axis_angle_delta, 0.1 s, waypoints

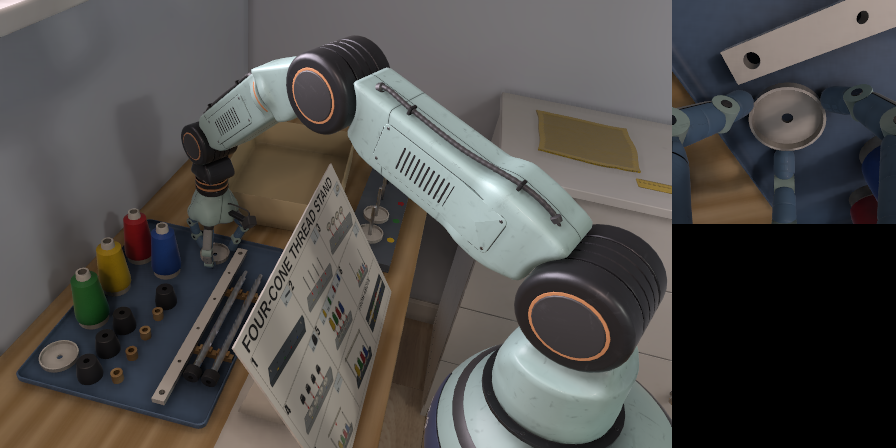R 551 -298 19, 0 0 -100, 76 66 0, 56, tips 0 -34 146, 34 19 147, -31 18 146. Base. Camera 185 462 751, 13 -78 -61, -96 -24 10

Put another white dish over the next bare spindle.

position: 0.0 0.0 -0.1; rotation: -0.11 -0.18 -0.98 0.5; gripper: 3.8; thumb: 0.0 0.8 -0.2; index: -1.2 -0.7 -0.3; middle: 1.1 -0.7 -0.3
base: -0.1 0.0 0.0
